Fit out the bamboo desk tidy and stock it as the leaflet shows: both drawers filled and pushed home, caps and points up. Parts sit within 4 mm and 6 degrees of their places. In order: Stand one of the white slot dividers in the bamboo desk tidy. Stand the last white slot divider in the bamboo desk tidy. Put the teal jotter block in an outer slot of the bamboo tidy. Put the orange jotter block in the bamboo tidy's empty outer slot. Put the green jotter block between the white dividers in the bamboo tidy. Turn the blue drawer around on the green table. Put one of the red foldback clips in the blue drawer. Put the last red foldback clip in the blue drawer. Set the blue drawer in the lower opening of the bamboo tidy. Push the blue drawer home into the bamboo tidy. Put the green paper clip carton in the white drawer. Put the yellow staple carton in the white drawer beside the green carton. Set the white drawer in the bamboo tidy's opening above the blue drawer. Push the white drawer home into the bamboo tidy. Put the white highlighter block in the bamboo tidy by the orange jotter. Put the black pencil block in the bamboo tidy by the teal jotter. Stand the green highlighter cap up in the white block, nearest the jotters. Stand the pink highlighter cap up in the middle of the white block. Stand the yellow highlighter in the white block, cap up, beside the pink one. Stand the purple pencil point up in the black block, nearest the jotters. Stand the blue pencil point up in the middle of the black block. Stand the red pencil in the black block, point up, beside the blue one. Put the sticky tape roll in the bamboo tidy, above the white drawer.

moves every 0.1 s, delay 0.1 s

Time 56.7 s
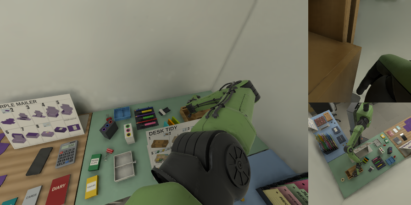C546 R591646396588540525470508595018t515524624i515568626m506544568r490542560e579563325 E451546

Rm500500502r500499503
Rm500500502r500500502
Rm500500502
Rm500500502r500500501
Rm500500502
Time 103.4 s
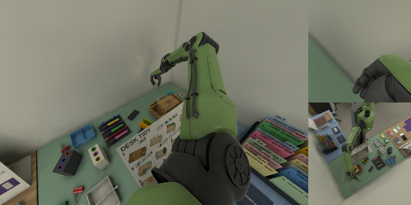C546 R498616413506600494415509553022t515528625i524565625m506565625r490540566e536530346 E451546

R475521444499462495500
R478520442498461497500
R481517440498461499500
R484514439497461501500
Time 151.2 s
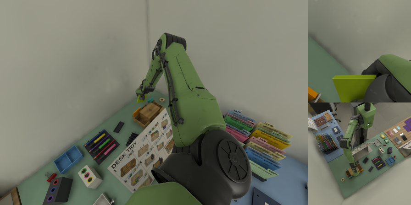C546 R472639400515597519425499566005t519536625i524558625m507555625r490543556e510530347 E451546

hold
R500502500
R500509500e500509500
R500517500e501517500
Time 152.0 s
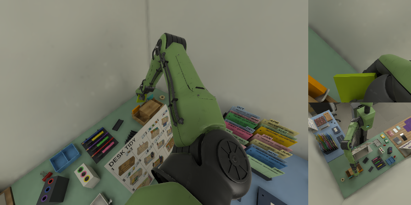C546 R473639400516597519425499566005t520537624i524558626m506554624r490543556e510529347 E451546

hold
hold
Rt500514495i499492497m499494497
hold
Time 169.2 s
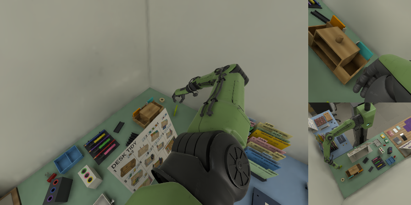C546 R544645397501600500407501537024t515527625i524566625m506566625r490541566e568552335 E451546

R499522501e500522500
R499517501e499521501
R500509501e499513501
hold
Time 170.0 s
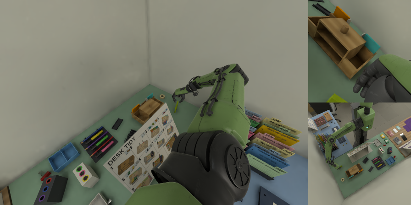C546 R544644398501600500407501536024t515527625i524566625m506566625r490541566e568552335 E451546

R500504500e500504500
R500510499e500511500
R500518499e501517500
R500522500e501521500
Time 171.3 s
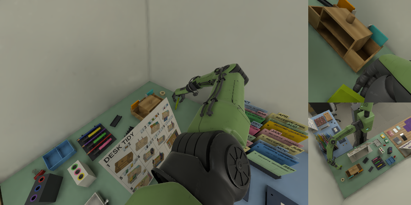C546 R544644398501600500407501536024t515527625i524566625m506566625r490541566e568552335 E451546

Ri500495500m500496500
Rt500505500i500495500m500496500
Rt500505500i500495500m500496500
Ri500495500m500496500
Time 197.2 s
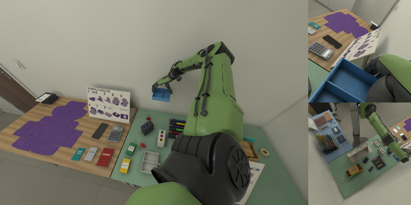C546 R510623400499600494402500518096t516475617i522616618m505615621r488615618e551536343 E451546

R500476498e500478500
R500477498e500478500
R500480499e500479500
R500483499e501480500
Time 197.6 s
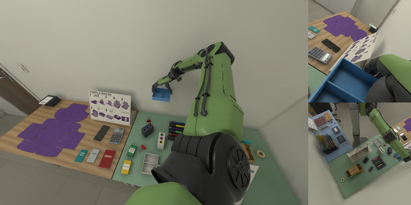C546 R510623400499600494402500518096t516475617i522616618m505615621r488615618e551536343 E451546

R500486499e500484500
R500490499e500489500
R499493500e500494500
Re500497500
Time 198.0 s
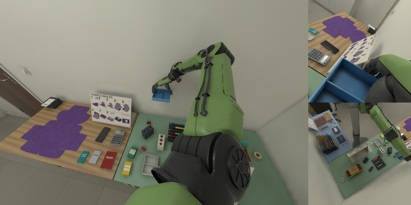C546 R511624399500600494402501518096t516475617i522616618m505615621r488615618e551537343 E451546

hold
hold
R505507499500504500500
R512516498499508500500
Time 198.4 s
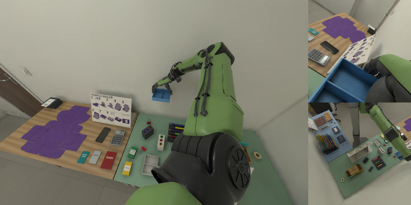C546 R511624399499600494402501519096t516475617i522616618m505615621r488615618e551537343 E451546

R520526495499512500500t495511503i499483505
R525532494499515500500
R527535492499517500500
R527535490499517500500
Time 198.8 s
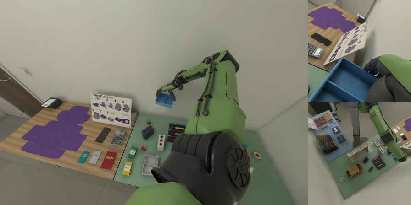C546 R520637397498600493408501538096t517475617i522616618m505615621r488615618e558543341 E451546

R526534488498517500500
R526533486498517500500
R526532484498517500500
R526531482498518500500
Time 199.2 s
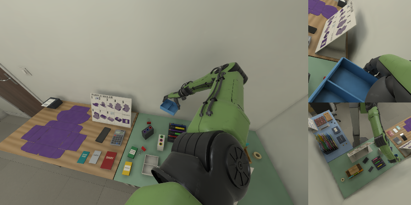C546 R532652392496599491421502561096t517475617i522616618m505615621r488615618e567551336 E451546

R526531481498518500500
R524529479498518499500
R522527478498518499500
R520526477498518500500
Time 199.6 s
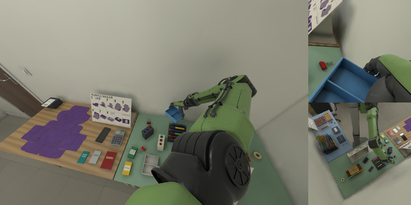C546 R542666383493599489440505580096t517475617i522616618m505615621r488615618e576559328 E451546

R518525476499518500500
R516524476499518500500
R513522476498518501500
R511521476498518501500
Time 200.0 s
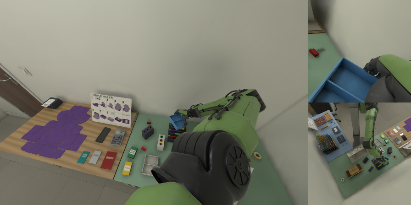C546 R550677372490599489465506594096t517475617i522616618m505615621r488615618e583568319 E451546

R508520476498518501500
R506519476498517501500
R503517477498517501500i500482506m501485503r501488504
R500515477498518501500
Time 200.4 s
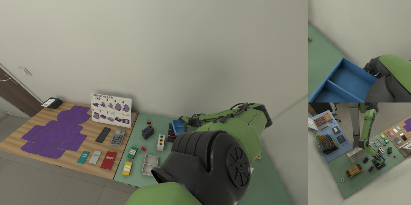C546 R554685363485598490488508599096t517475617i522616618m505615621r488615618e588576308 E451546

R497514478498518502500
R496513479499518502500
R493512480499518502500
R489510481499518502500
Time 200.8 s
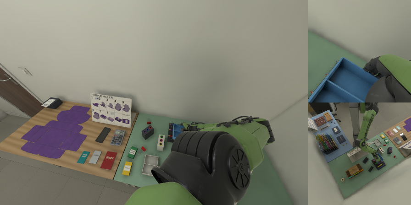C546 R552692353480598493519511598096t517475617i522616618m505615621r488615618e590585299 E451546

R486508483499518502500
R484506484499517502500
R481504486499517503500
R479503488499518503500
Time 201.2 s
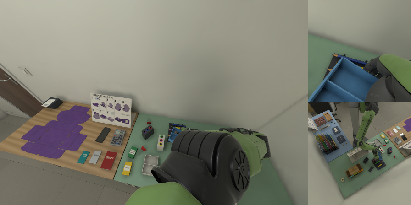C546 R547696346476597497541513590096t517475617i522616618m505615621r488615618e588595290 E451546

R477500490499518503500
R474497491499518503500
R471494493499518503500
R470492496499517503500
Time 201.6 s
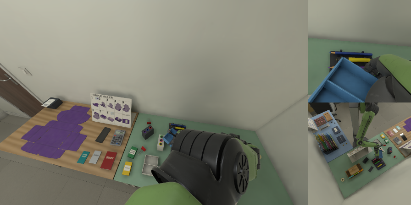C546 R535695342471596504567517573096t517475617i522616618m505615621r488615618e583604283 E451546

R468488498499517503500
R467485500500518504500
R467481501500518504500
R466477502500517504500
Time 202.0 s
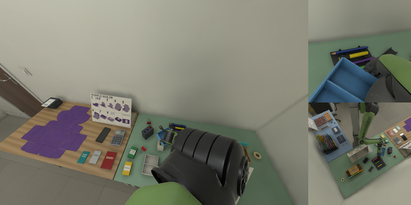C546 R521689342469594512583521552096t517475617i522616618m505615621r488615618e574614281 E451546

R466472503500517503500
R468469504500517503500
R470467504500517504500
R473466503500516504500i500481506m501486503
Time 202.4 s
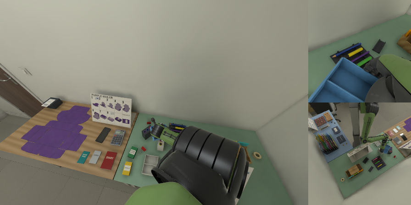C546 R509679343468593520592525532096t517475617i522616618m505615621r488615618e561622283 E451546

R480473501500512503500
R487482500500508502500
R494491500
hold
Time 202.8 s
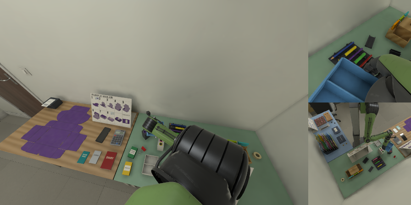C546 R500666344469591527595529513096t517475617i522616618m505615621r488615618e551626287 E451546

R500500499500500500500
hold
B500500502
R500499500 B500500510
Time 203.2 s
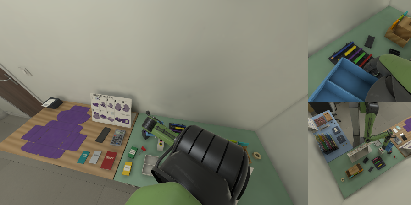C546 R499666344469591526595529513096t517475617i522616618m505615621r488615618e550627287 E451546

B500500523
B500500529
B500500521
hold
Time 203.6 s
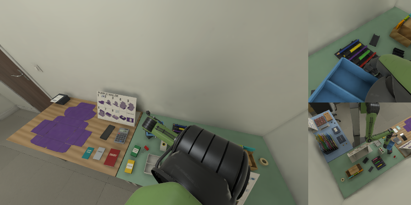C546 R499666344469591526595529513096t517475617i522616618m505615621r488615618e550627287 E451546

hold
hold
R496498508500499500500 B500500500
R491498519500497498500
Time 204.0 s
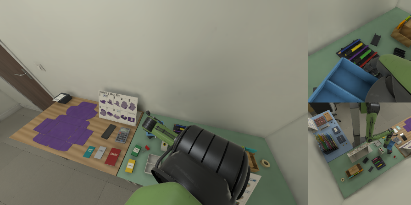C546 R499666344469591526595529513096t517475617i522616618m505615621r488615618e550627288 E451546

R488497530499496496500
R489497539498497495500
R494497543498499494500
R500498543497502494500
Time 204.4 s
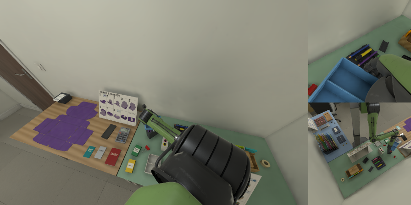C546 R495665359473594523596523517096t517475617i522616618m505615621r488615618e542626296 E451546

R507501541497505494500
R514504539496508494500
R520509535496511494500
R525513530497512494500
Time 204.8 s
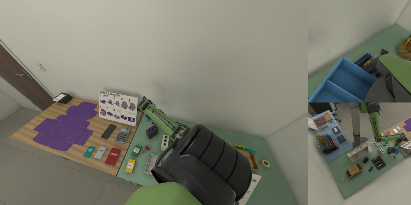C546 R499667376484597519599515506096t517475617i522616618m505615621r488615618e532622310 E451546

R531517523497512494500
R533520517497512495500
R533524509497513495500
R532524503497512495500
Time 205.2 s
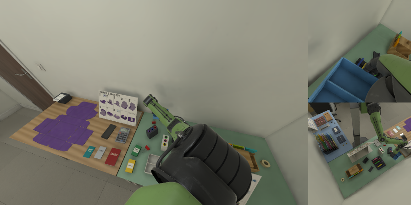C546 R512676386496599515599506487096t517475617i522616618m505615621r488615618e526616318 E451546

R525519499498509496500
R516512498499505498500
R508506497499502499500
hold
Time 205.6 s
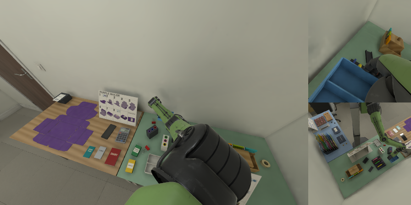C546 R522683386502599512597501476096t517475617i522616618m505615621r488615618e524614321 E451546

hold
hold
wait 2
R500501500
R500506500e500507500
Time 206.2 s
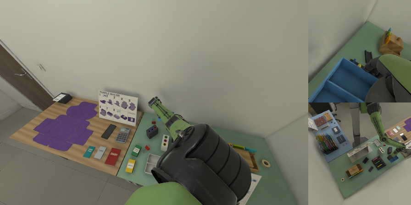C546 R522683386502599511597501475096t517475617i522616618m505615621r488615618e524614321 E451546

R499514499e500516500
R499521500e500520500
R500526500e498521500
R500524500e499521500
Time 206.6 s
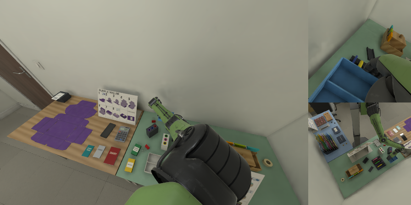C546 R522684385501599511597501475096t517475617i522616618m505615621r488615618e524613321 E451546

R499522500e499521500
R499520501e500521500
R499521500e500521500
R500521500e500521500
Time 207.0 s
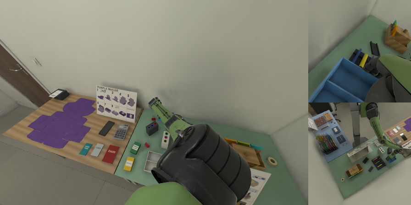C546 R522685385501599511597502475096t517475617i522616618m505615621r488615618e523612321 E451546

R500521500e500521500
R500517500e501521500
R500511500e502518500
R500504500e501509500
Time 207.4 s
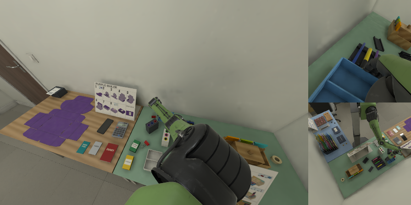C546 R522684385502599511597501475096t517475617i522616618m505615621r488615618e524613321 E451546

hold
hold
hold
hold
R500503500e500503500
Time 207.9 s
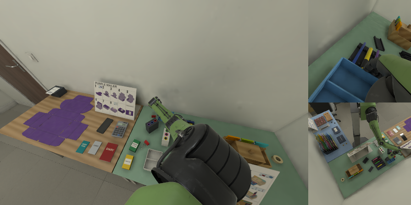C546 R522683386502599512597501475096t517475617i522616618m505615621r488615618e524614321 E451546

R500510500e500510500
R499516499e500517500
R499519500e500520500
R500516500e500518500
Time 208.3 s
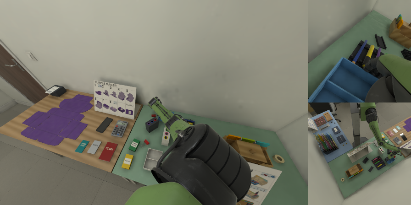C546 R522684386502599512597501475096t517475617i522616618m505615621r488615618e524615321 E451546

R500508500e500510500
hold
hold
hold
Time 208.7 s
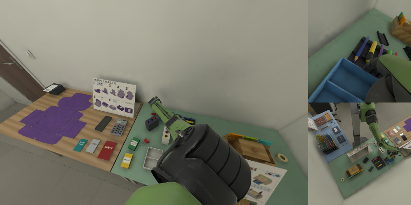C546 R522683386502599511597501475096t517475617i522616618m505615621r488615618e524614321 E451546

hold
Rt497507503i499488504m500492502r500493503
Rt499501501i500498501m500499501r500499501
Rt498499499i500501499m500501499r500501499
Rt500498498i500502498m500502498r500502498
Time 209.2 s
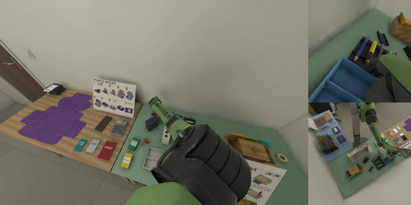C546 R522683385502599511597501475096t518474617i522616618m505616621r488616618e524614321 E451546

Rt505497497i500503498m500503497r500503497
Rt500495496i500506496m500508494r500503497
Rt497494494i499508494m500509492r500508494
Rt495497497i499504496m499506494r500508494
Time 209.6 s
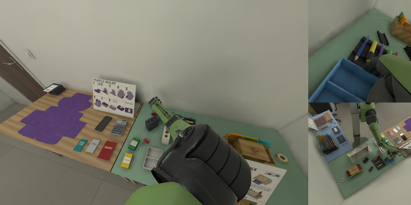C546 R522683385502599511597501475096t520472614i522619616m505619619r488618615e524614321 E451546

Rr499505496
Rm499500500
Rt500501501
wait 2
R500498500
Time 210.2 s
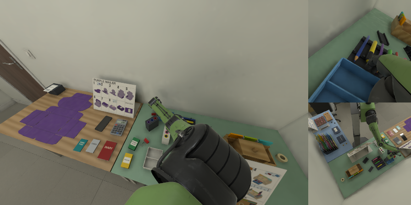C546 R522683386502599512597501475096t515468611i521624611m504626612r487626609e524614321 E451546

R500493500e500493500
R500485500e500484500
R500478499e501479500
R500474499e502478500
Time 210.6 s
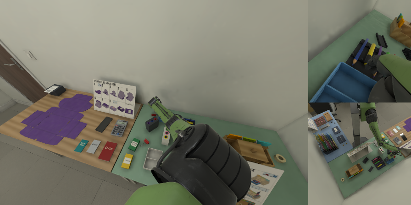C546 R522683386502599512597501475096t515468611i521624611m504626612r487626609e524615321 E451546

R501474499e502478500
R501477500e500478500
R500484500e498480500
Re498489500
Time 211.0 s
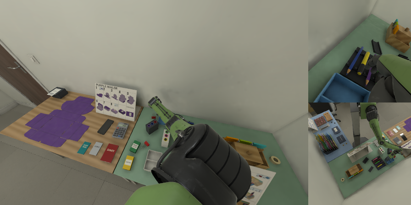C546 R522682386502599512597501475096t515468611i521624611m504626612r487626609e524615321 E451546

hold
R500500500
hold
hold
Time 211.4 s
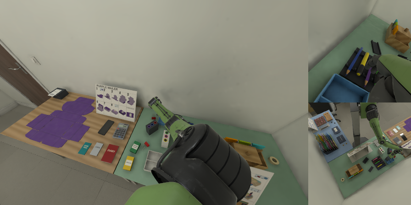C546 R522683386502599512597501475096t515468611i521624611m504626612r487626609e524614321 E451546

hold
Rt500502501i499498502m500494502r500499500
Rt501507506i497493507m500471505r500480507
Rt502513509i495485511m501433488r500440501
Rt499516510i495483510m502430471r502423475
Rt501513507m502451463r503438451
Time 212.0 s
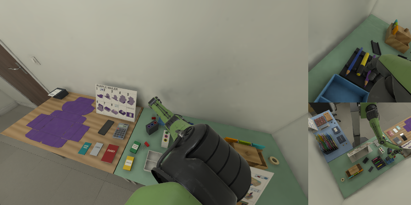C546 R522683386502599512597501475096t516474616i519619617m504593616r487602616e524614321 E451546

hold
Rt500504501m501495489
Rm500498493r500499494
Rm500499495r500500498
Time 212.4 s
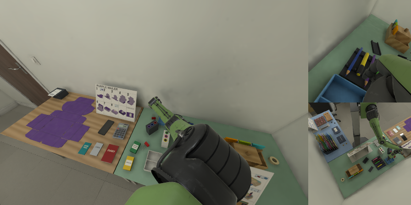C546 R522683386502599512597501475073t517488623i515606623m506545580r490540568e524614321 E451546

Rm500499496 B500500506
B500500521
R499499499 B500500539
R498499499 B500500551
